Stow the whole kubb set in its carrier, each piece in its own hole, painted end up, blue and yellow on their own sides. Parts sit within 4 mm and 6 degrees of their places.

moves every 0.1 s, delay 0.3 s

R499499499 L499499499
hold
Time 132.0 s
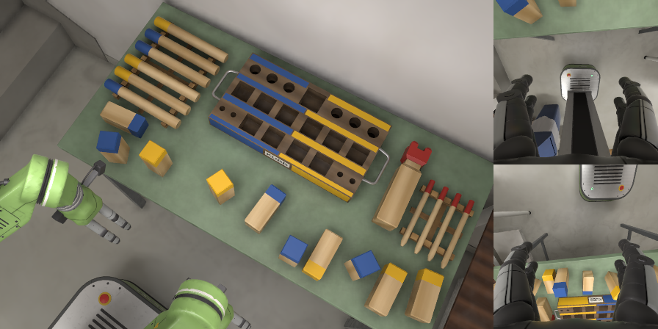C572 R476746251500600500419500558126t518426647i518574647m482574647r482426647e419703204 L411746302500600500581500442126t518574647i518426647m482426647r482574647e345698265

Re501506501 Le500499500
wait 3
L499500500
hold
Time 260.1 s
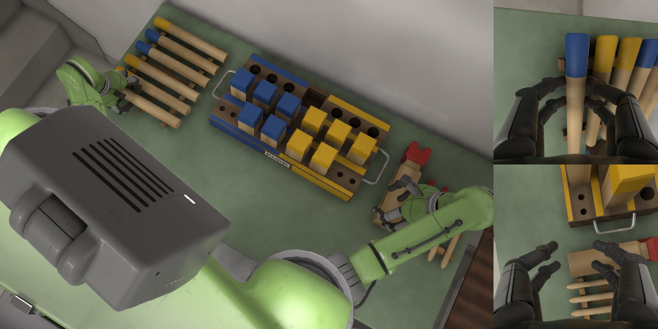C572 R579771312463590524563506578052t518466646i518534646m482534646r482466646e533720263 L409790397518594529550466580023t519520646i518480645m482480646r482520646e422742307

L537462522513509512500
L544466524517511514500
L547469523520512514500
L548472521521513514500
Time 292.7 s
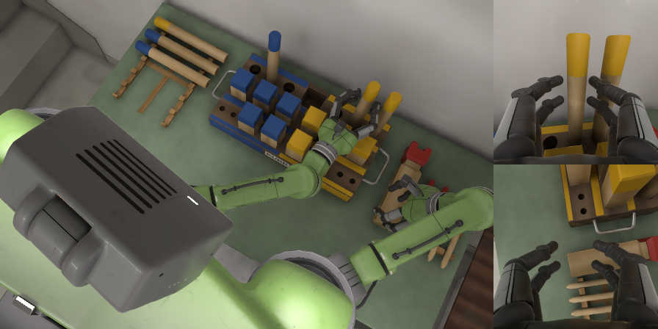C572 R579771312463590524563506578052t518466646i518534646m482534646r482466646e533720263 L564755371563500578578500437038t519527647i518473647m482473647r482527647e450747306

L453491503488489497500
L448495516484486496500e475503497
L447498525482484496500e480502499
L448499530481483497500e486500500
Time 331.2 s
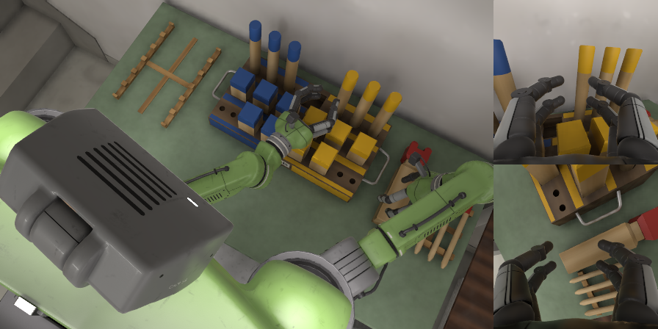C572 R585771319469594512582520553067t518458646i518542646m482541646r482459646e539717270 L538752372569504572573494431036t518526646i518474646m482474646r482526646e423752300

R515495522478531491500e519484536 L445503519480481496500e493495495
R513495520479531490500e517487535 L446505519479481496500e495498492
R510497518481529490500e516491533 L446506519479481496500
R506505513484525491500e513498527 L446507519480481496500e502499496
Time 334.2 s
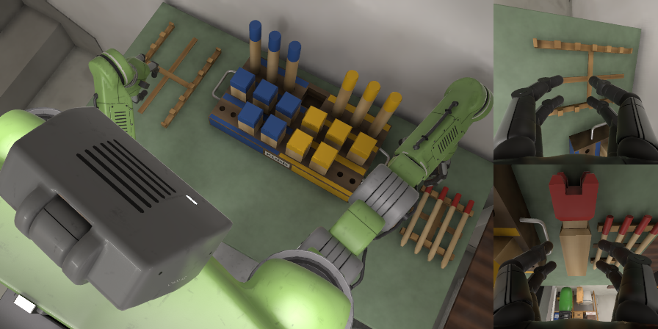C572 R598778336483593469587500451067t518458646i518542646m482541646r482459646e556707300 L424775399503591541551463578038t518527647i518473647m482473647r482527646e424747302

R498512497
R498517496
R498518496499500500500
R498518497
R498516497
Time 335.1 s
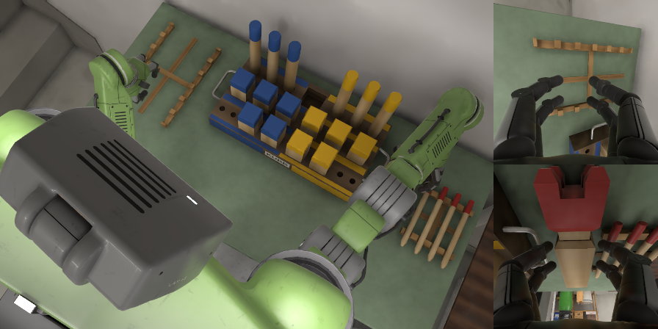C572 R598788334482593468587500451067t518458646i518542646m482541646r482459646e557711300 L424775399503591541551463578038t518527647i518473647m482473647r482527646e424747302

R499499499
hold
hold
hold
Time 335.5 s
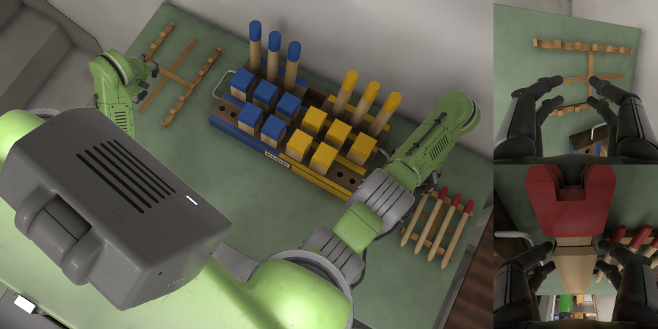C572 R597791334483593468587500451067t518458646i518542646m482541646r482459646e556713300 L424775399503591541551463578038t518527647i518473647m482473647r482527646e424747302

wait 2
R499498499
hold
R499499499
hold
Rt500506500i500494500m500494500r500506500
Rt500511500i500489500m500489500r500511500
Rt500508501i500492501m500492501r500508501
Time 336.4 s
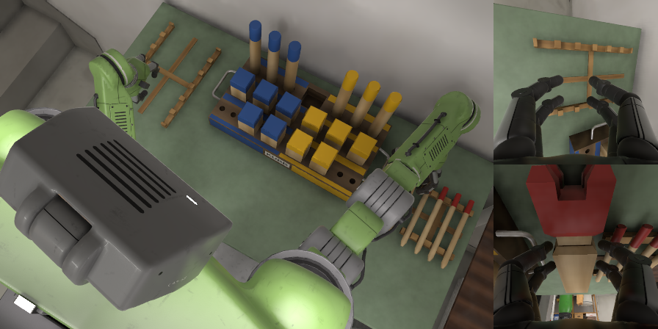C572 R597790334483593468587500451067t518458646i518542646m482541646r482459646e556713300 L424775399503591541551463578038t518527647i518473647m482473647r482527646e424747302

Rt500506499i500491499m500491499r500509499
Rt500514497i500480495m500479495r500521495
Rt500523493i500467489m500467489r500533489
R499494499t500523493i500467488m500466488r500534488
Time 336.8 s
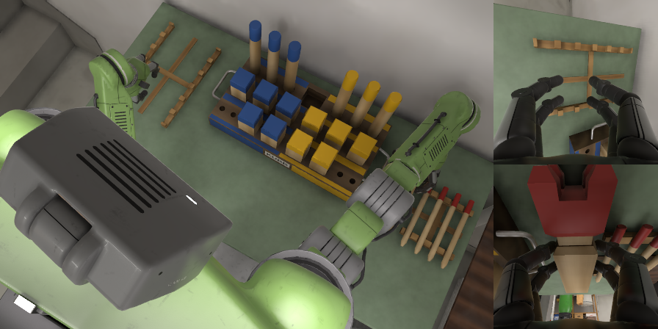C572 R597790334483593468587500451053t518465647i518535647m482535647r482465647e556713300 L424775399503591541551463578038t518527647i518473647m482473647r482527646e424747302

R499484499i500468489m500467489
R499472500501500499500e497495498
R499460502501500498500r500533489
R499451506504499495500 L498500499
R498444510509499492500
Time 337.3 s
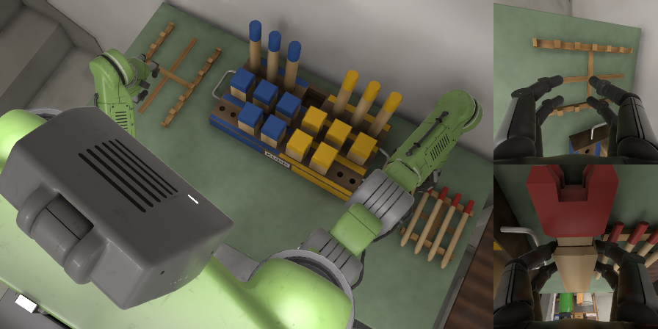C572 R597787334483593469587500451050t518467646i518533646m482533646r482467646e556712299 L424775399503591541551463578038t518527647i518473647m482473647r482527646e424747302

R495439513512499488500
R492436515514499486500
R488436516516499485500e476496485
R485437516517499485500e477499485
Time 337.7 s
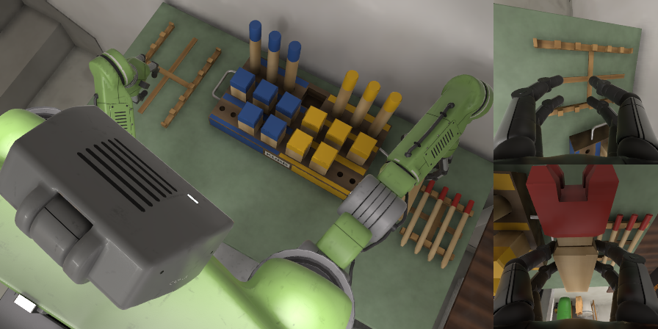C572 R597767337492597478588496452050t518467646i518533646m482533646r482467646e551708295 L424775399503591541551463578038t518527647i518473647m482473647r482527646e424747302

R481439517517499486500e477499487
R477440519518499487500e479499491 Le500500501
R473444521518499487500
R469446522518499488500
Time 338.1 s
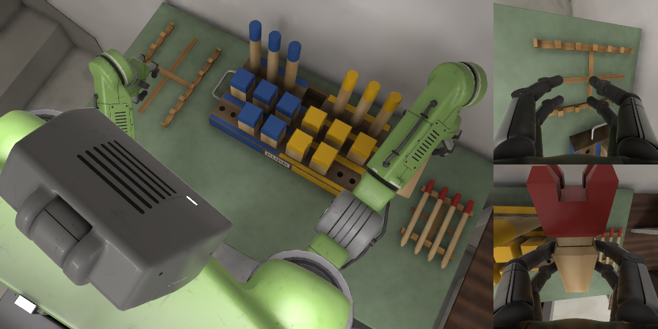C572 R592738346517598505586488451050t518467646i518533646m482533646r482467646e537707286 L424775399503591541551463578038t518527647i518473647m482473647r482527646e424748302

R465450524518499489500
R463453525519499490500
R460457527520499491500
R457461528521498492500
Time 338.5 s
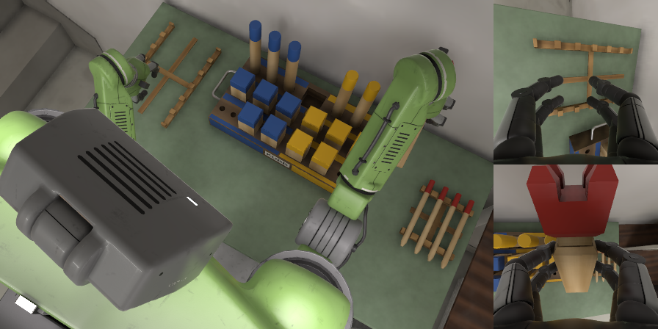C572 R582718355532590528585485449050t518467646i518533646m482533646r482467646e531707284 L424775399503591541551463578038t518527647i518473647m482473647r482527646e424748302

R455467529522498493500
R453472530523498494500
R451484531523498494500
R450500531522497494500
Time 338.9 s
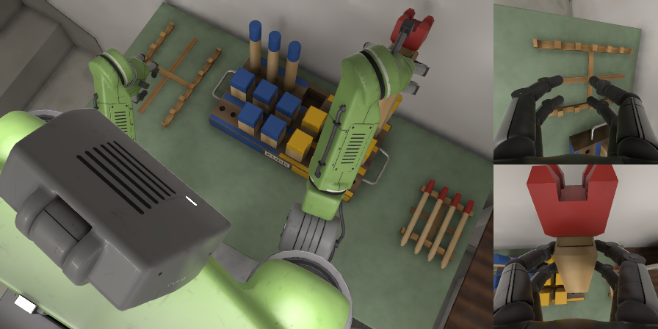C572 R563699369543571556584491447050t518467646i518533646m482533646r482467646e520712284 L424775399503591541551463578038t518527647i518473647m482473647r482527646e424748302

R456521527519498494500
R467543518514499494500
R479559510509500494500
R488565504506500496500
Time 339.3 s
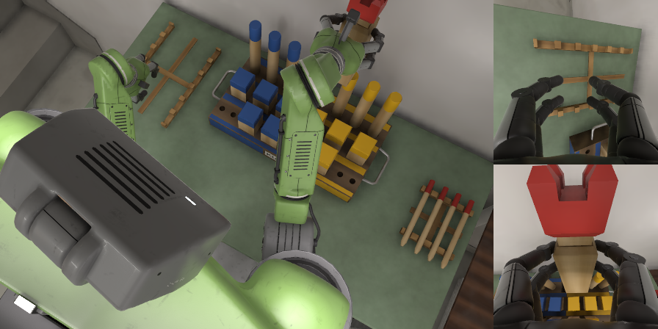C572 R543698383546547575585500447050t518467646i518533646m482533646r482467646e511723281 L423776399503591541551463578038t518527647i518473647m482473647r482527646e424748302

R494564500
R497563499501500499500
R499557498
R500549498
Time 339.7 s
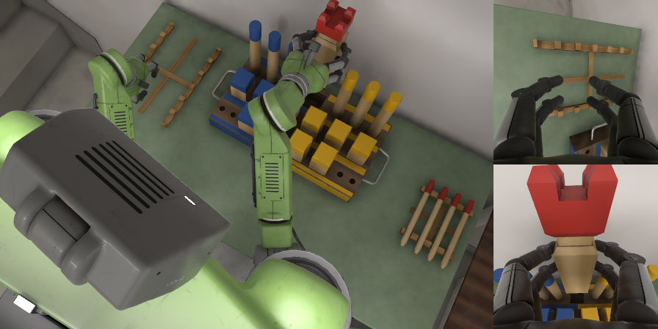C572 R536724386549537579585500447050t518467646i518533646m482533646r482467646e509736268 L424775399503591541551463578038t518527647i518473647m482473647r482527646e424748302

R500538498
R500529498
R500517498
R500507498
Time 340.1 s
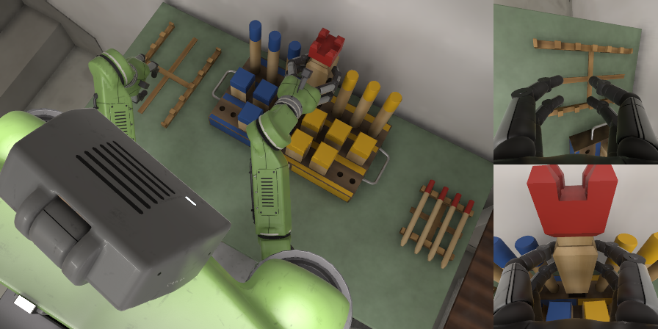C572 R536745386549536579585500447050t518467646i518533646m482533646r482467646e509741262 L424776399503591541551463578038t518527647i518473647m482473647r482527646e424748302

hold
hold
R500498499
hold
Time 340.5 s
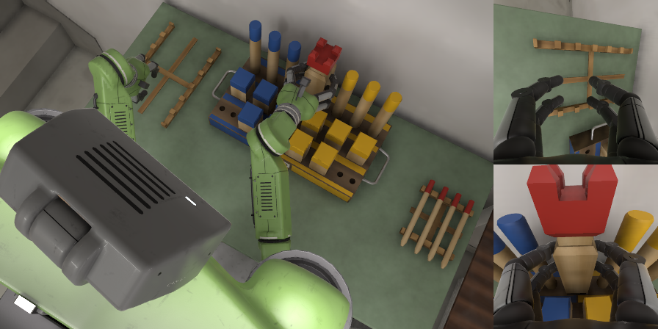C572 R536750386549536579585500447050t518467646i518533646m482533646r482467646e509742261 L424775399503591541551463578038t518527647i518473647m482473647r482527646e424748302

hold
R501498499
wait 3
R500500498
R500502498501500499500
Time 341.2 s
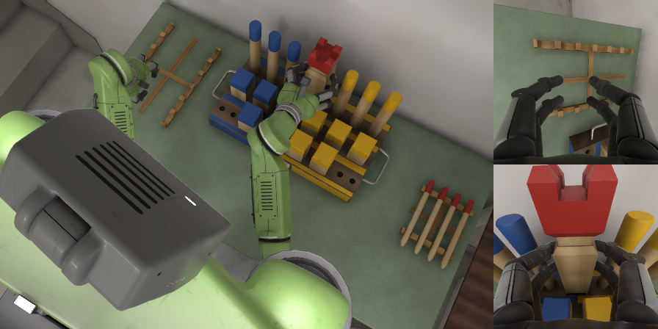C572 R537750386549536579585500447050t518467646i518533646m482533646r482467646e509742261 L424775399503591541551463578038t518527647i518473647m482473647r482527646e424748302

R500503498
R499503499
R499504499
R499505499
R500505498
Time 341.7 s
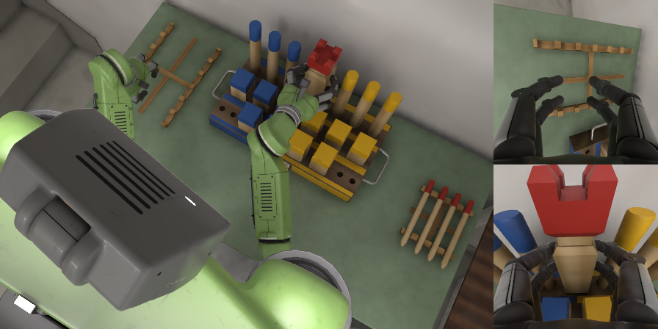C572 R537752386550536579585499447050t518467646i518533646m482533646r482467646e509743261 L424775399503591541551463578038t518527647i518473647m482473647r482527646e424748302

R500505498
R500507498
R500509499
R500511499
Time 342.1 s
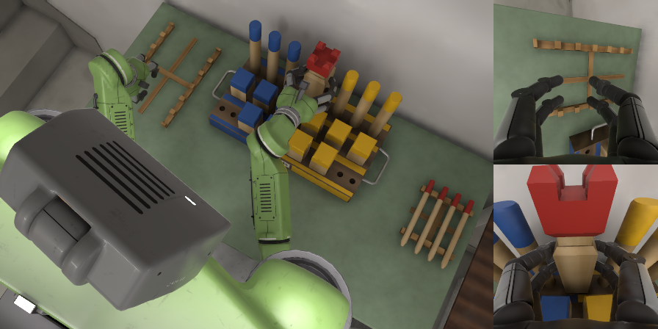C572 R536755386550536579585499447050t518467646i518533646m482533646r482467646e509743260 L424776399503591541551463578038t518527647i518473647m482473647r482527646e424748302

R500512499
R500512499
R500510498
R500507498
